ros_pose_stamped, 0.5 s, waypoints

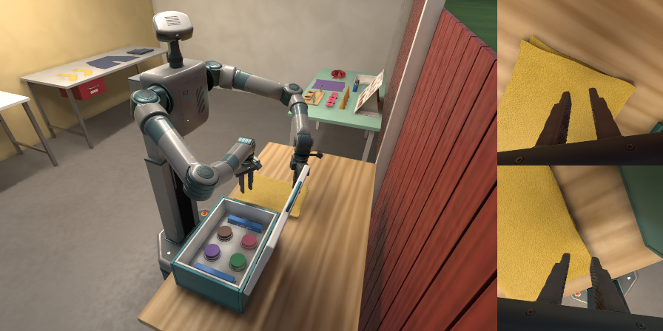R 427 -55 99, -4 6 -100, -51 -86 -3, 33. L 643 65 90, -2 -7 -100, 62 -78 4, 30. Base. Camera 929 -965 974, -39 72 -58, 89 46 -1
right_pose: {position: {x: 0.4272, y: -0.0549, z: 0.0991}, orientation: {x: -0.964, y: 0.263, z: 0.029, w: 0.024}}
right_gripper: {position: 0.0334}
left_pose: {position: {x: 0.6428, y: 0.0646, z: 0.0901}, orientation: {x: 0.943, y: 0.330, z: -0.020, w: 0.030}}
left_gripper: {position: 0.0301}
base: {forward: 0.0000, left: 0.0000, turn_left: 0.000}

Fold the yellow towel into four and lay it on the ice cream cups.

right_pose: {position: {x: 0.4676, y: -0.0488, z: 0.0996}, orientation: {x: -0.893, y: 0.446, z: 0.042, w: 0.042}}
right_gripper: {position: 0.0333}
left_pose: {position: {x: 0.6120, y: 0.1287, z: 0.1015}, orientation: {x: 0.858, y: 0.510, z: -0.039, w: 0.044}}
